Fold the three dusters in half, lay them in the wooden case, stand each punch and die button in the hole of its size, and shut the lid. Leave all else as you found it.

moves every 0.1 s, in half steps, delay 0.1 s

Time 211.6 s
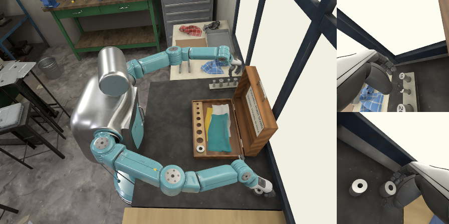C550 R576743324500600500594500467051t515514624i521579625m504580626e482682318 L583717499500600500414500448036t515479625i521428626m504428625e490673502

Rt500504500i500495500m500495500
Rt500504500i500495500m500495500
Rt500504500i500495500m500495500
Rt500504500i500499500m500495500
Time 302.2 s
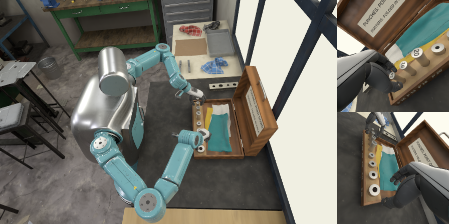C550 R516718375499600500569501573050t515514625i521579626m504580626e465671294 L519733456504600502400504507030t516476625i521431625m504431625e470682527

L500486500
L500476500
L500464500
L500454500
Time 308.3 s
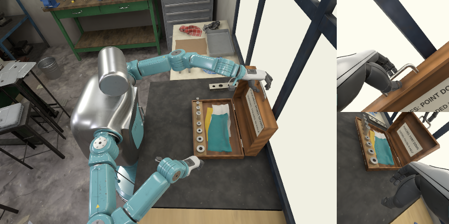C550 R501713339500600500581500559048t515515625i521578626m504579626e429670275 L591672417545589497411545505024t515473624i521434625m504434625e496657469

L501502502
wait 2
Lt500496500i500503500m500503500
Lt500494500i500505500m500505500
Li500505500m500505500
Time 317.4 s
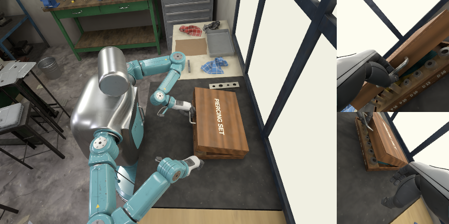C550 R501713339500600500581500559048t515515625i521578626m504579626e429670275 L506721422534594498406534505000t514455622i518447625m504453623e494676491

L488540500
L491536501e499518496
L494530502501500502500e499512496
L496524501e499512498
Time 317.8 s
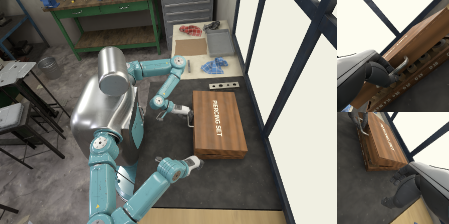C550 R501713339500600500581500559048t515515625i521578626m504579626e429670275 L503729422534594498406534505000t514455622i518447625m504453623e494682490

L496518501e499510498
L498510501498500501500
hold
hold
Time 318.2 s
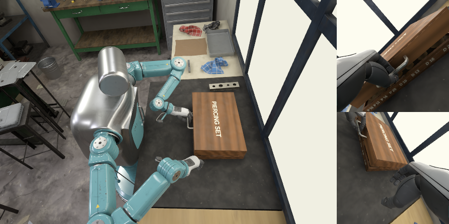C550 R501713339500600500581500559048t515515625i521578626m504579626e429670275 L502733422534594498406534505000t514455622i518447625m504453623e493684489

L502500499
L500504500499500498500
L497508499499500496500
L497512499
L497512499501500497500
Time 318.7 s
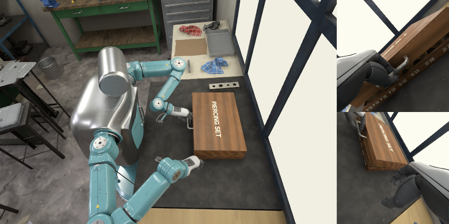C550 R501713339500600500581500559048t515515625i521578626m504579626e429670275 L502734422535594498407535505000t514455622i518447625m504453623e493685489

L498512501501500497500
L498510501501500497500
L498508501
L500508500
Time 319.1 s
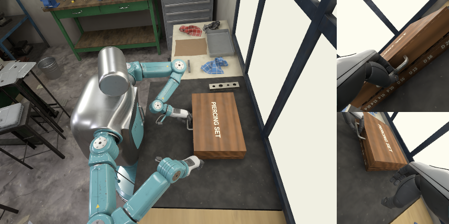C550 R501713339500600500581500559048t515515625i521578626m504579626e429670275 L502736422537593498407537505000t514455622i518447625m504453623e493687488

L500508500
L500508500
L500508500
L500506500
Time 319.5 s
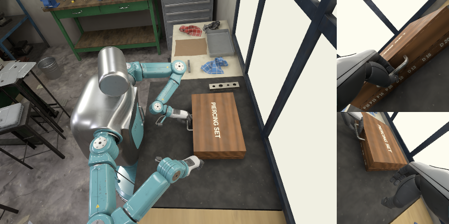C550 R501713339500600500581500559048t515515625i521578626m504579626e429670275 L502738422538593499408538505000t515455622i518447625m504453623e493688487

L500506500
L500508500t504478489i501519491
L500508500
L500508500
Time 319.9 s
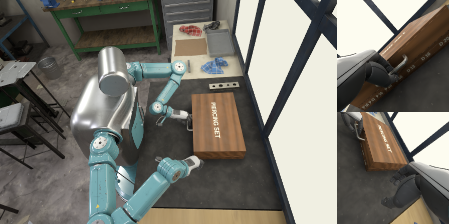C550 R501713339500600500581500559048t515515625i521578626m504579626e429670275 L502739422538593498408538505000t515454622i519447625m504453623e493689488

L500506500
hold
hold
L500500500t503483492i497515493m500502499
L497498499t501497498i498505497m500493501
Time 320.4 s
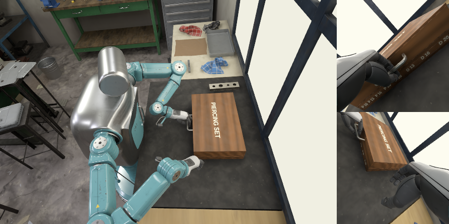C550 R501713339500600500581500559048t515515625i521578626m504579626e429670275 L502740422538593498408538505000t515453622i523447625m504454623e493690488

L497494499t500514501i499492500m499490501
L497492499t499520502i501487500m499485502
L500492500i500487501m500484503e503490498
L503492501499500498500t499510501i500492500m500482503
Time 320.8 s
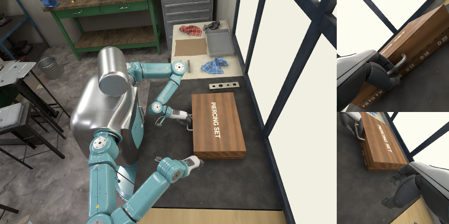C550 R501713339500600500581500559048t515515625i521578626m504579626e429670275 L500739422537593498407537505009t515467623i522438625m504447623e493690487

L504492499i499498501m500482503
L504494499i499501500m501483502
L506494498t501499501i499502500m501486502
Lm501488501
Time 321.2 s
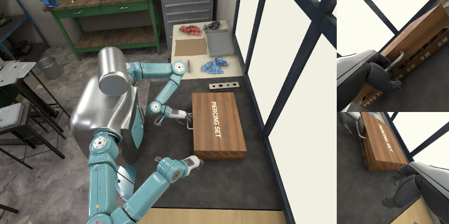C550 R501713339500600499581500559048t515515625i521578626m504579626e429670275 L499738422539592498408539505024t515473624i521433626m504434625e493689487

L508496497m501490501
L508496497m501491501
L508496497i500502499m501492501
Lm501493501
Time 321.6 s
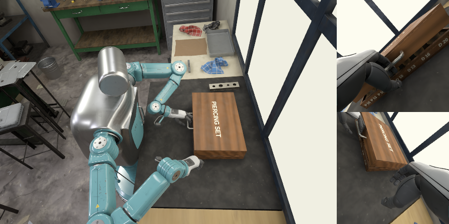C550 R501713339500600499581500559048t515515625i521578626m504579626e429670275 L499737422539592498408539504024t515471625i521433626m504432625e493689486

hold
Li500502500m501494502
hold
R503502505 Lm501495502
R508502512500502500500 L506502498m501495501
R513500523502504499500 L506504498
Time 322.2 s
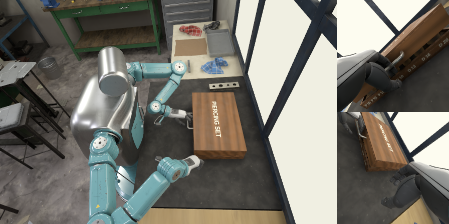C550 R501713340500600500581500559048t515515625i521578626m504579626e429670276 L500737422539592498408539504023t515471625i521435625m504433626e493689487

R518500536502504499500 L505506497m501496501
R523502547501506502500e552492514 L503508498
R528504554501506502500 L503510498
R527504556500506500500 L503510498m500497500
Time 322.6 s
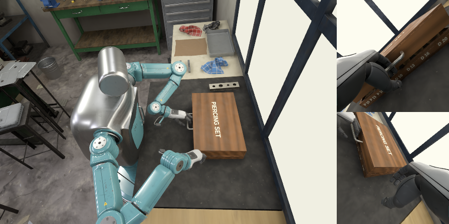C550 R505713348500600500583500556048t515515625i521578626m504579626e437670278 L499738422539592498408539504023t515471625i521435625m505433626e493690486

R527504559500508500500 L503510498
R526504562500508500500 L503510498
R525506565500506500500 L502510499m500497500
R525508565502506499500 L502508499i501502500
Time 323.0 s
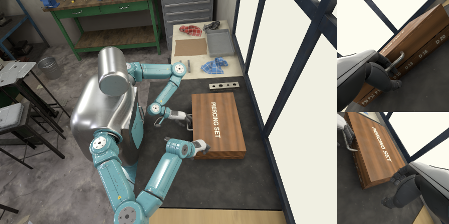C550 R510714361499600500586500552048t515515625i521578626m504579626e451669284 L499741422539592498408539504022t515471625i521435625m504434626e493691486

R524510563502506499500 L503506498m500497500
R523514561500506500500 L503506498
R521516558500508500500 L502508499
R518520550e542502542 Li499503499m500498500
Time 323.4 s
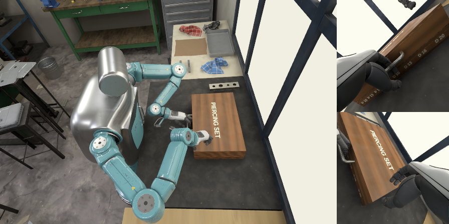C550 R515716374499600500588500547048t515515625i521578626m504579626e464670293 L499741422539592498408539504023t515471625i522434626m504433625e492692486

R513526539500504500500
R509528528500504500500 Lm500499500
R508528519
R505520511
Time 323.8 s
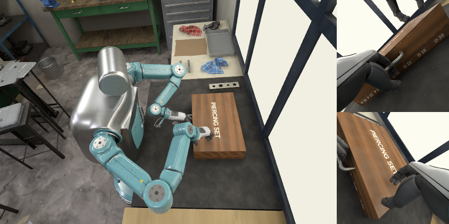C550 R518721382499600500590500544048t515515625i521578626m504579626e471672300 L499742422539592498408539505023t515471625i521434625m504434625e492692486

hold
Li500503499
Lm500499500
hold
R500502500 Li500503500
R500510500 Lm501500500
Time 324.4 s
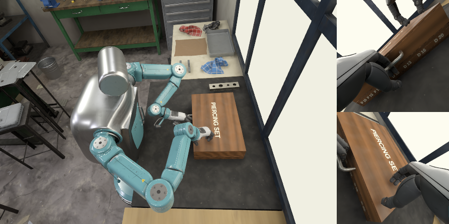C550 R518723383500600500590500544048t515515625i521578626m504579626e472673302 L499742422539592498408539505022t515471625i521435625m504434625e492692486

R500520500
R500522500
R500524500 Lm500499500
Ri501501500 Li499504499
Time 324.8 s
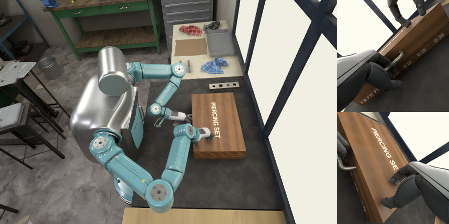C550 R518725383500600501590499544048t515514624i521577626m504578625e472674302 L499742422539592498408539505022t515471625i521434625m505435625e492692486

R499522498t501501500i501502499
R499520498t501502500 L503502501
Lm499499501
R499518498 Lm499498501
Rt501503500
R499518498500502500500i500499500 Li500503500
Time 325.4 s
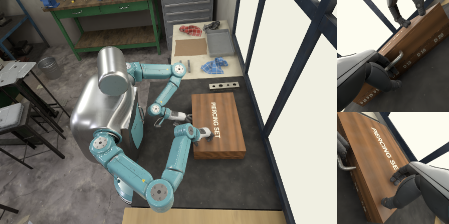C550 R518725383500600501590500544049t515514624i521579625m504578625e473674302 L499742422538592498408538505022t515471625i521435625m504435625e492692486

hold
Rt502503500
hold
Rt502504500
L503500501i501504499
R499516498 L503494501
R499518498 L503490501m500498500
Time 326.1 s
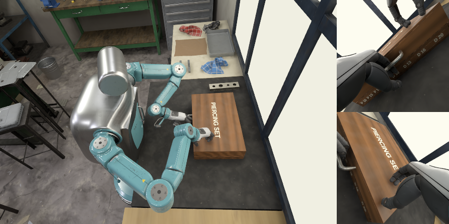C550 R518725383500600501590500544049t514514624i521578625m504578625e473674302 L499742422538592498408538505022t515471625i521434626m504435625e492692486

L503488501
Rt503505501 L503486498
L503486498i499503499e506486498
Rm499500501 L503486498
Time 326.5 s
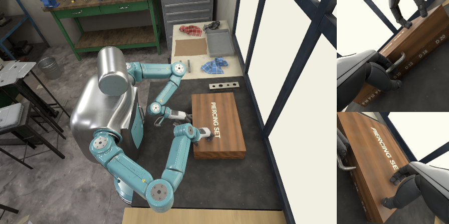C550 R518725383500600500590500544049t514514624i521578625m504579625e472674302 L499740422538592498408538505020t515471625i522436625m504436625e492691487

L504488499i499502500m500496501
L504488499i500501500
R499518498 L504488499i500501500
L504488499i500501500
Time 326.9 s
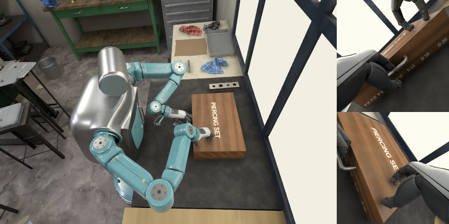C550 R518725383500600500590500544048t514515625i521578625m504579625e473674302 L499737422538592498408538505021t515471625i521436625m504435625e493689487

Rt504505499 L504488499i500500499
L504488499
L504488499
Rt504504500 L504488499
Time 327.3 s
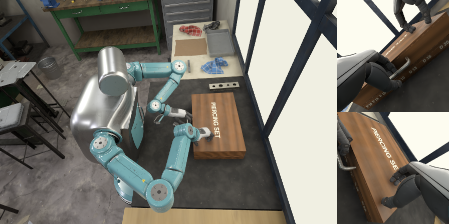C550 R518725383500600501590500544047t515516624i521578625m504579625e473674302 L499735422538592498408538505021t515471625i521435625m504435625e493687487

L503488501i500500501
Rm501500500 L502488499i500499501m500496501
L502490499
Rt502502500
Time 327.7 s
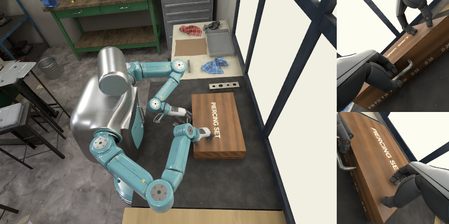C550 R518725383500600501590499544046t516517624i521578625m504579625e472674302 L500732422538592498408538505021t515471625i521435625m504435625e493686487

L503498501
Lm500499500
Rt501501500m499499500
Rm499499501 L502502499m500502499
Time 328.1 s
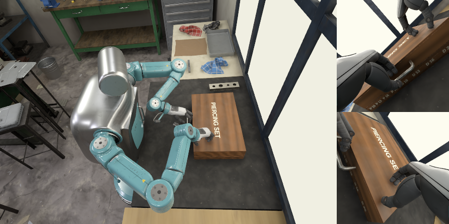C550 R518725383500600501590500544046t516517624i521578625m504579625e473674302 L500731422538592498408538505023t515471625i521435625m504432626e494686487

Lm500503499
Rt501501501
R499518498t501501501 L502502499
L503502498
Rt500500501
L502502499
hold
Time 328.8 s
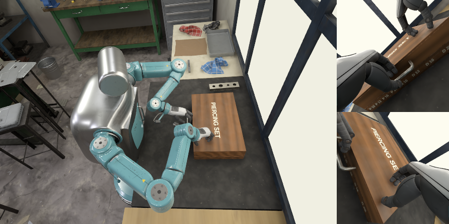C550 R518725383500600501590500544046t516516625i521578625m504578626e473674302 L500731422538592498408538505021t515471625i521435625m504435625e494686487

Rt500499500m500501500
L502498499
Rm501501500 L500490500m500499501
L500482500e504482499
L500476500501500504500
R498516497t499498500 L503472498500500507500t500504500i500496500m500497500
